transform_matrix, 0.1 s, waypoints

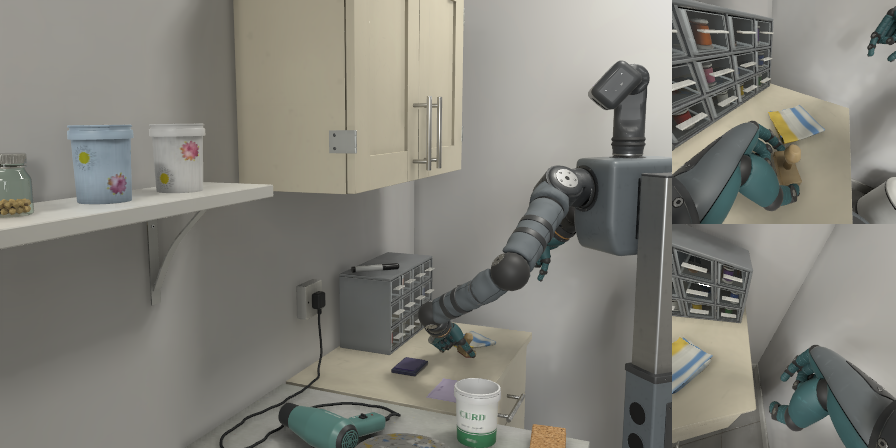R 380 26 173, -3 17 -98, 99 17 0, 20, tips 15 23 124, 15 71 126, 6 43 75, -10 40 66, -21 39 60. L 245 318 29, -3 -68 -73, -100 5 0, 31, tips 13 -16 124, 14 -79 125, 6 -45 62, -10 -43 56, -22 -42 51. Camera -1285 1165 621, 94 -30 -15, -31 -95 -1
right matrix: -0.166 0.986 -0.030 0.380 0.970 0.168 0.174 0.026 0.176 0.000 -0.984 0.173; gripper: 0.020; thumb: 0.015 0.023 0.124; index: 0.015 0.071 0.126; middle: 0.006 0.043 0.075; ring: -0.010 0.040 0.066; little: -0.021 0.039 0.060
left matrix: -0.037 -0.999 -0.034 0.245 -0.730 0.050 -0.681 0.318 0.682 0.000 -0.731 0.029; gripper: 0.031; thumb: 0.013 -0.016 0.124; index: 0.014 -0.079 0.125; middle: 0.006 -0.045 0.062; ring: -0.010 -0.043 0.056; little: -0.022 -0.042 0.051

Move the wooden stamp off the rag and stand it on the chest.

right matrix: -0.166 0.986 -0.030 0.379 0.970 0.169 0.174 0.025 0.176 0.000 -0.984 0.173; index: 0.015 0.071 0.125; middle: 0.006 0.044 0.075; little: -0.022 0.040 0.058
left matrix: -0.035 -0.999 -0.034 0.245 -0.732 0.049 -0.679 0.319 0.680 0.001 -0.733 0.029; gripper: 0.016; thumb: 0.016 -0.039 0.119; index: 0.017 -0.054 0.120; middle: 0.006 -0.045 0.063
